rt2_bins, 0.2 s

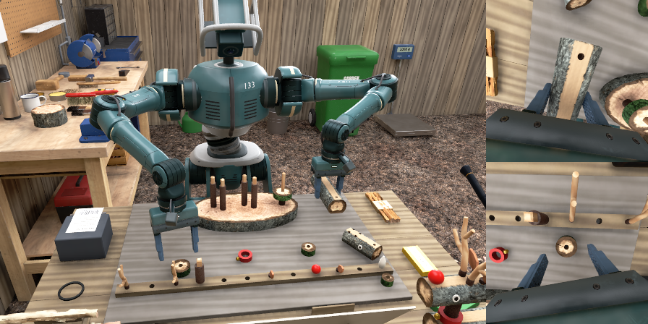R 595 -182 925, 14 4 -99, 25 -97 0, 76. L 382 277 931, 1 0 -100, 2 -100 0, 57. Base. Camera 1350 -120 1556, -88 12 -46, 13 99 1

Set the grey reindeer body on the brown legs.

0 128 128 128 128 128 128 79 124 112 161 128 128 164 145 128 128 128
